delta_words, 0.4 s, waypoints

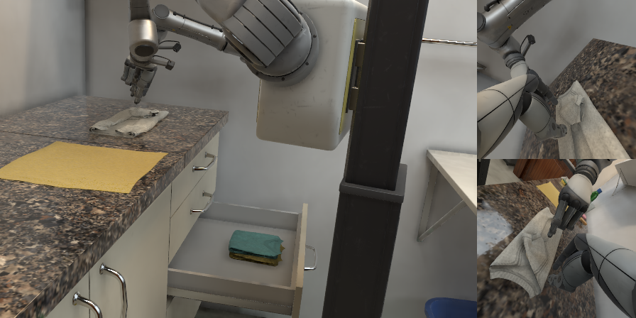R -315 255 1543, -20 98 4, -21 0 -98, 4, tips 16 36 134, 17 65 135, 7 47 80, -10 43 71. L -273 248 1431, -26 94 22, -6 21 -98, 30, tips 13 -19 134, 17 -82 136, 7 -47 80, -11 -43 71. Base. Camera 742, 2 28 96, 100 -8 0

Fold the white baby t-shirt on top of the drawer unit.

R right 0 tipaway 0 close 1t500500500i500500499m500500500r500500501 L right 32 up 3 away 63 tipnear 4 ccw 18 tipright 5t500500500i500500500m500500500r500500499 B500500500
